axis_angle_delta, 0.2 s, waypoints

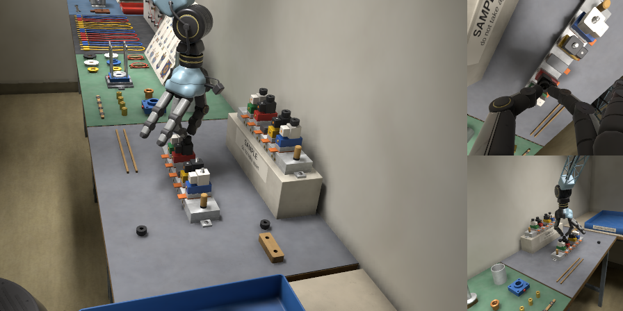R 628 -298 140, -2 -1 -100, -98 -17 2, 8, tips 0 -17 176, 30 124 157, 0 15 178, -30 124 157. Camera -73 -1199 681, 62 63 -47, 74 -66 9

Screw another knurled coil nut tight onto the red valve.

position: 0.0 -0.1 0.0; rotation: -0.02 0.00 1.00 26.6; gripper: 0.9; thumb: 0.0 0.0 0.0; index: 0.0 0.1 0.0; middle: 0.0 0.0 0.0; ring: 0.0 0.0 0.0
